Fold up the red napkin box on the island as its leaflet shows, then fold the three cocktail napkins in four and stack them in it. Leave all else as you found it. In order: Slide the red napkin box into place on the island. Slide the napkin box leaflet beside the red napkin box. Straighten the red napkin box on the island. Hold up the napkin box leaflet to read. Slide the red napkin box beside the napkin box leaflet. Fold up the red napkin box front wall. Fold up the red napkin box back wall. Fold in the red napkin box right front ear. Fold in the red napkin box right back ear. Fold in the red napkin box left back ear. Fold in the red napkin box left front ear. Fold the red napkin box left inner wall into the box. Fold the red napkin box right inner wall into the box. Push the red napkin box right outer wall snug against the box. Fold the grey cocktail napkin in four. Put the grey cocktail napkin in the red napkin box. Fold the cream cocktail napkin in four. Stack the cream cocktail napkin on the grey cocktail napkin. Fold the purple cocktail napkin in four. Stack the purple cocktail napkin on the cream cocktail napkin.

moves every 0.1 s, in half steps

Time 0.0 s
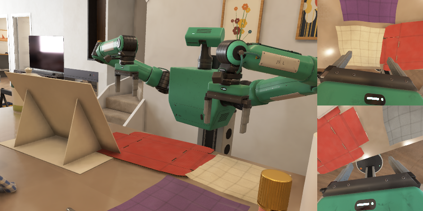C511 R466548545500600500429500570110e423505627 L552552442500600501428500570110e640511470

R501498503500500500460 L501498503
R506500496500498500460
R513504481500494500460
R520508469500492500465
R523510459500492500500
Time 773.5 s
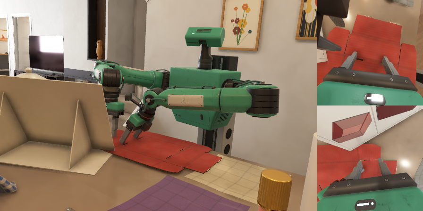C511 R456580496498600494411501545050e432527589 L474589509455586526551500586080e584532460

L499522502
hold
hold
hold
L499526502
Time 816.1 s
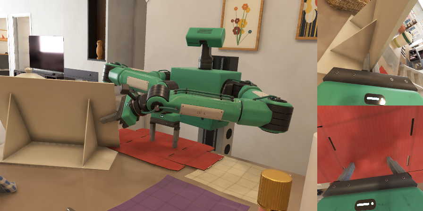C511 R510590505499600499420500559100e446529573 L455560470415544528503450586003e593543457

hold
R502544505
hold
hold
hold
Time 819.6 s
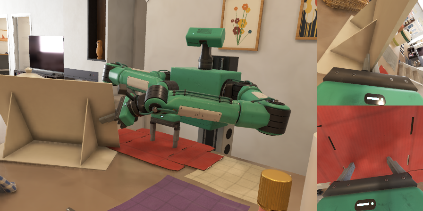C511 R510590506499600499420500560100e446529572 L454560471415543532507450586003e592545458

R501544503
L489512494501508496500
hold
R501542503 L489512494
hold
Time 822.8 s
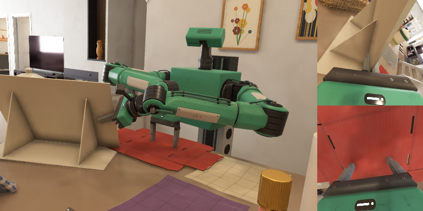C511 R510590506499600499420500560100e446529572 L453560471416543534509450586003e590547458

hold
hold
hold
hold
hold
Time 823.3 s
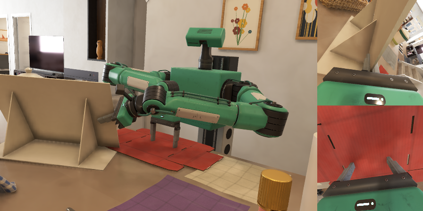C511 R510590506499600499420500560100e446529572 L453560471416543535510450586003e590547458

hold
hold
R500544500
hold
hold
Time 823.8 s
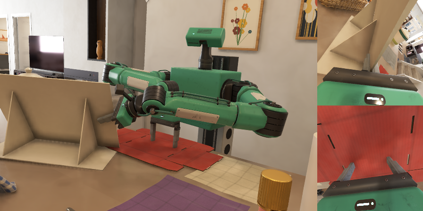C511 R510590506499600499420500560100e446529572 L453560471416542535511450586003e590547458

hold
hold
hold
hold
L492514493
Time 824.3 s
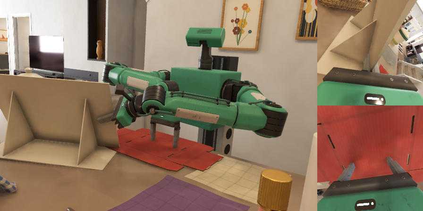C511 R510590506499600499420500560100e446529572 L453560471417542535511450586003e590547458

L490514492499504496500
hold
L490514492499504497500
hold
hold
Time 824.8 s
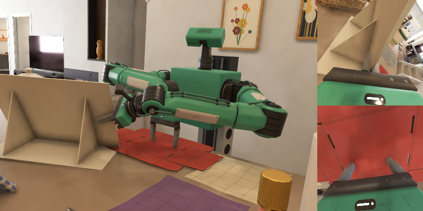C511 R510590506499600499420500560100e446529572 L453560471417542535511450586003e589548458

R502542501 L488514492499506497500
hold
R502544501
L488514492
R502542501 L488514492
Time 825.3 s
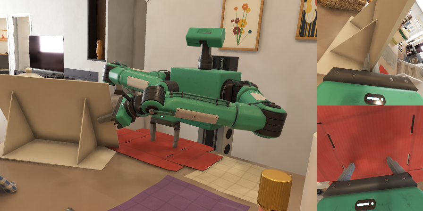C511 R510590506499600499420500560100e446529572 L452560471417542536511450586003e589548458

L488514492499506497500e482498502
L488514492499506497500
R501544503
L488514492
hold
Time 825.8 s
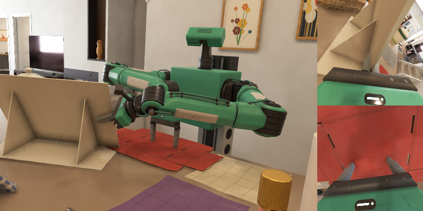C511 R510590506499600499420500560100e446528572 L452560471417542536512450586003e589547458

R500542500
hold
hold
hold
hold
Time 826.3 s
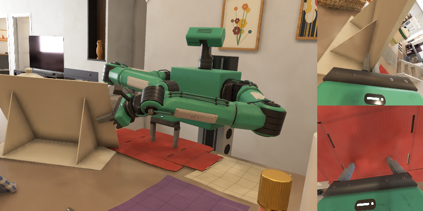C511 R510590506499600499420500560100e446529572 L452560471417542537512450586003e589547458

R501544503
hold
R501542503
hold
hold
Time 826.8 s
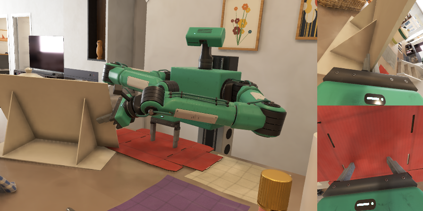C511 R510590506499600499420500560100e446528572 L452560471417542537513450586003e589547458

hold
hold
R499544502
hold
R499542502
hold
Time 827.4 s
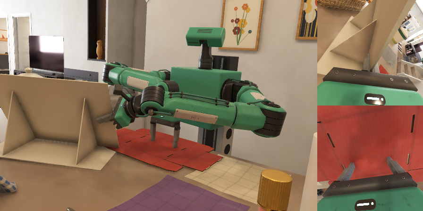C511 R510590506499600499420500560100e446529572 L452560471417542537513450586003e588547458

hold
hold
R500544500
hold
hold
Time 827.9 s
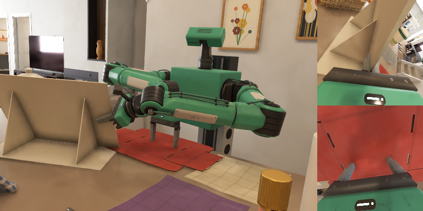C511 R510590506499600499420500560100e446529572 L452560471417542537513450585003e588547458

hold
hold
hold
hold
hold
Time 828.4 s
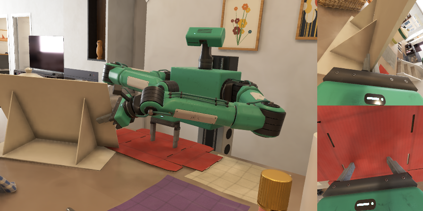C511 R510590506499600499420500560100e446529572 L452560471417542537513450585003e588547458

hold
hold
hold
hold
hold
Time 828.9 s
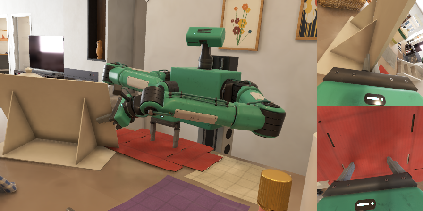C511 R510590506499600499420500560100e446529572 L452560471417542537513450585003e588547458

R502542501
R503540503
hold
R505542504
R507544505
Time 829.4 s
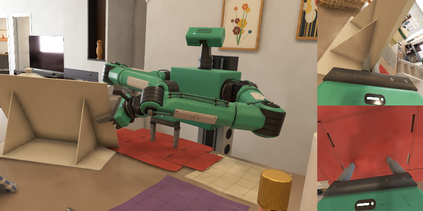C511 R510590506499600499420500560100e446528572 L452560471417542537513450585003e588547458

hold
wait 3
L490512492498504495500
hold
hold
hold
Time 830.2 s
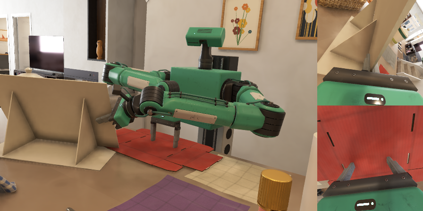C511 R510590506499600498420500560100e446528572 L452560471417542538513450585003e588547458

L490512492499504497500
R505544504
hold
L490512492499504497500
hold
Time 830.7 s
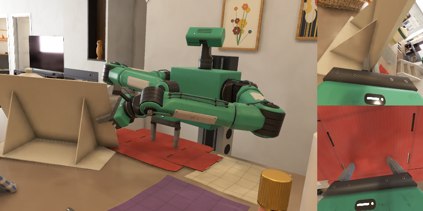C511 R510590506499600498420500560100e446528572 L452560471417542538514450585003e588548458

L487512493498506495500
hold
hold
hold
hold
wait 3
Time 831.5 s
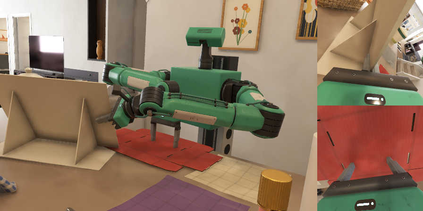C511 R510590506499600499420500560100e446528572 L452560471418541539515450585003e588548458

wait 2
R503546503
hold
L488512492498504495500
R503544503
hold
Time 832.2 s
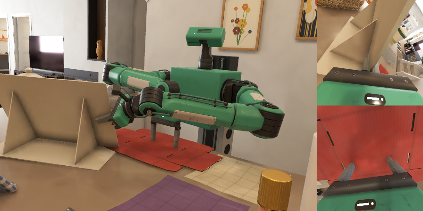C511 R510590506499600499420500560100e446528572 L451560471418542539515450585003e587548458

L490512492
hold
hold
hold
hold
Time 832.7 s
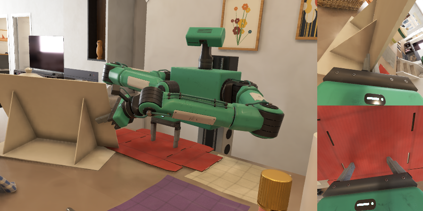C511 R510590506499600499420500560100e446528572 L451560471418542539515450585003e587548458

hold
R503546503
L490512492
L490512492498504495500
R503544503
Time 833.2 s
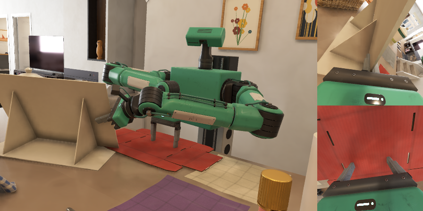C511 R510590506499600498420500560100e446528572 L451560471419542540515450585003e586548459

L490512492499504497500
R503546503
hold
hold
R504544501
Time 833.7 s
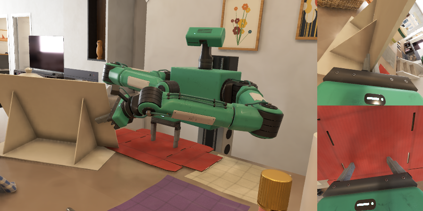C511 R510590506499600498420500560100e446528572 L451560471418542540516450585003e587548459

hold
hold
L488514492499506496500
hold
hold
hold
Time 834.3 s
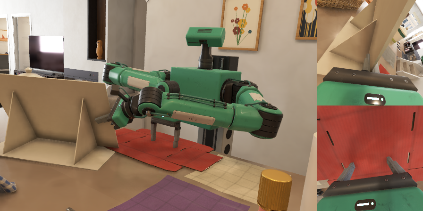C511 R510590506499600498420500560100e446529572 L451560471419542540516450585003e586549459

hold
R503546503
R503544503
hold
hold
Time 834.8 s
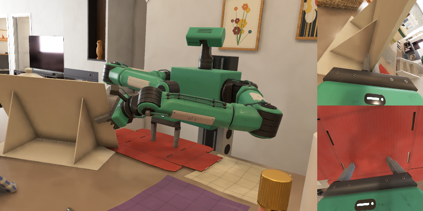C511 R510590506499600499420500560099e446529572 L451560471419542540516449585003e586549459

R503546503
hold
hold
R503544503
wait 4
L490512492499506496500
hold
hold
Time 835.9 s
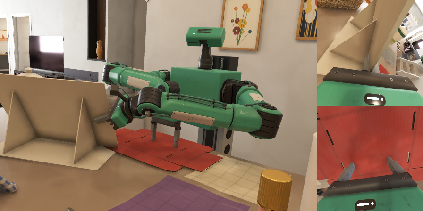C511 R511590506499600499420500560100e446528572 L451560471419542541517450585003e586549459

hold
L488512492
hold
L489514494498506495500
L487514493498506495500
hold
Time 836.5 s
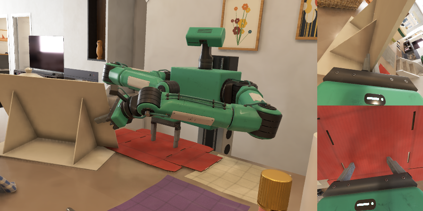C511 R511590506499600498420500560100e446528572 L451560471419541541517450585003e586549459

hold
L487512493499506496500
hold
L487514493498508495500
hold
hold
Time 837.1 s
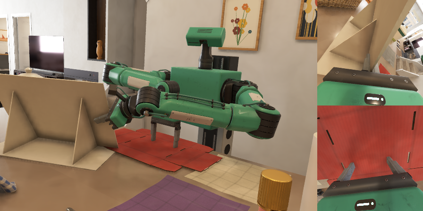C511 R510590506499600499420500560100e446529572 L450560471419542542518450585003e585549459

R503546503
L490512492
hold
hold
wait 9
L490512492
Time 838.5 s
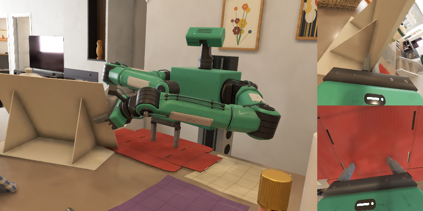C511 R510590506499600498420500560100e446528572 L450560471420541543519450584003e585550459

hold
L489512494
R503544503
hold
L489512494498506495500
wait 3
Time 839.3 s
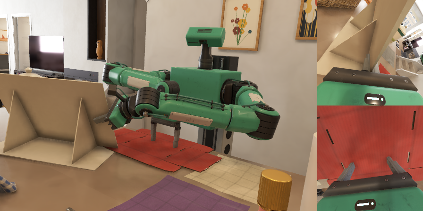C511 R510590506499600499420500560100e446528572 L450560471420542543519450584003e584550459

L489514494
L489514494
R503546503 L489512494499506497500
hold
hold
R503544503
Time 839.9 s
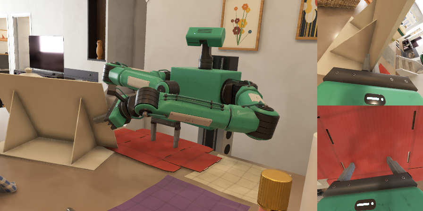C511 R510590506499600498420500560100e446528572 L450560471420541543520450584003e584550459

hold
hold
hold
R503546503
hold
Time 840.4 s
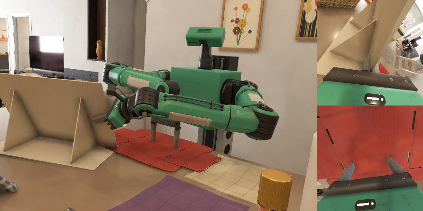C511 R510590506499600498420500560100e446528572 L449560471420541544520450584003e583550459

R503544503
hold
R497502497500500500500 L497502497500500500500
hold
hold
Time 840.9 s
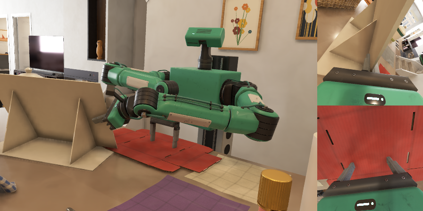C511 R510589505499600498421500561100e446528573 L449560470420541544520449584003e584550459

R504504508
hold
hold
hold
hold
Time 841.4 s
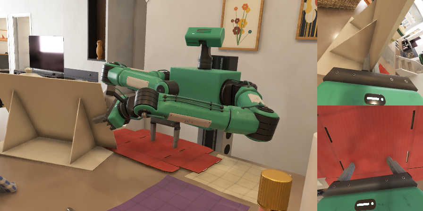C511 R510589506499600498420500561100e446528573 L449560470420540544520450584003e584550459

hold
hold
hold
hold
hold
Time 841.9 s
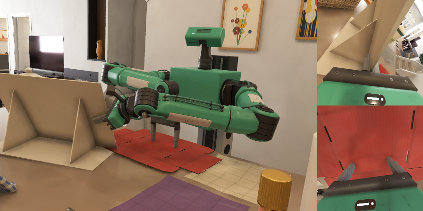C511 R510589506499600498420500561100e446528573 L449560470420541544520450584003e584550459

hold
hold
hold
hold
hold
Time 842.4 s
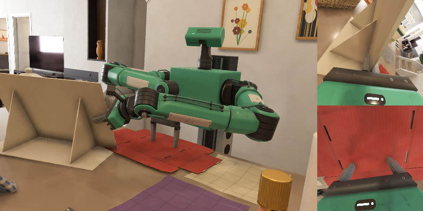C511 R510589506499600498420500561100e446528573 L449560470420541544520450584003e584550459

hold
hold
hold
hold
hold
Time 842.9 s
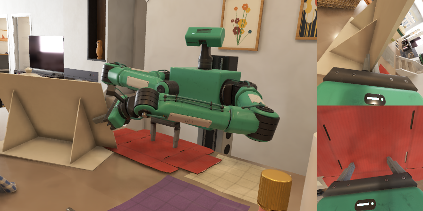C511 R510589506499600498420500561100e446528573 L449560470420541544520450584003e584550459

hold
hold
hold
hold
hold
